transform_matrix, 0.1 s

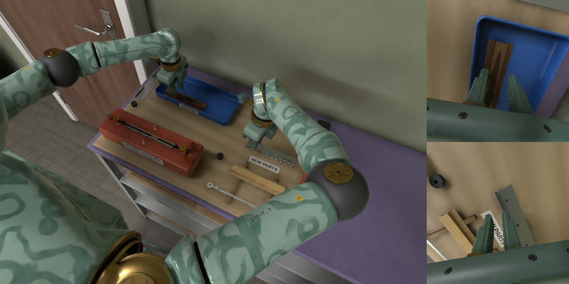R 539 -262 65, -1 0 -100, 98 -22 0, 14. L 635 79 48, 8 0 -100, 100 -6 8, 30. Base. Camera 101 -322 739, 48 23 -85, 44 -90 1
right matrix: 0.219 0.976 -0.005 0.539 0.976 -0.219 -0.003 -0.262 -0.004 -0.005 -1.000 0.065; gripper: 0.014
left matrix: 0.056 0.995 0.081 0.635 0.998 -0.057 0.002 0.079 0.007 0.080 -0.997 0.048; gripper: 0.030
base: 0.000 0.000 0.000

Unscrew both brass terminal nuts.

right matrix: 0.604 0.797 -0.006 0.521 0.797 -0.604 0.000 -0.236 -0.004 -0.005 -1.000 0.084; gripper: 0.027
left matrix: 0.203 0.976 0.080 0.623 0.979 -0.204 0.003 0.083 0.019 0.077 -0.997 0.073
